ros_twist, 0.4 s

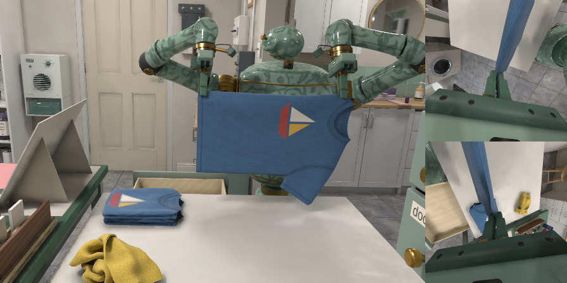R 425 -295 1187, 39 3 -92, 91 13 39, 4. L 380 142 1193, 38 5 -93, -92 -10 -38, 4. Base. Camera 1565 -180 1346, -96 -7 -26, -8 100 3

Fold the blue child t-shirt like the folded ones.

right_twist: {linear: {x: 0.000, y: 0.000, z: 0.000}, angular: {x: 0.00, y: 0.00, z: 0.00}}
right_gripper: {position: 0.000}
left_twist: {linear: {x: 0.000, y: 0.000, z: 0.000}, angular: {x: 0.00, y: 0.00, z: 0.00}}
left_gripper: {position: 0.000}
cmd_vel: {linear: {x: 0.000, y: 0.000}, angular: {z: 0.000}}
